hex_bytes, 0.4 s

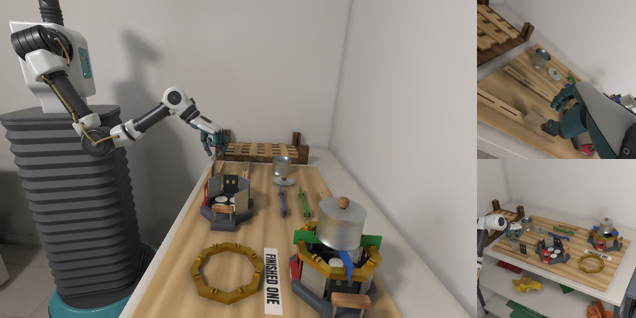R -80 271 803, 10 100 -1, 99 -10 -10, 22, tips 15 28 125, 23 65 125, 7 66 126, -10 40 66, -21 39 59. Base. Camera 391, 0 35 94, 100 -1 0

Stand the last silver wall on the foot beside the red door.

8817D097A800800800C5A800800800800800800800800800800800800800800800800800800
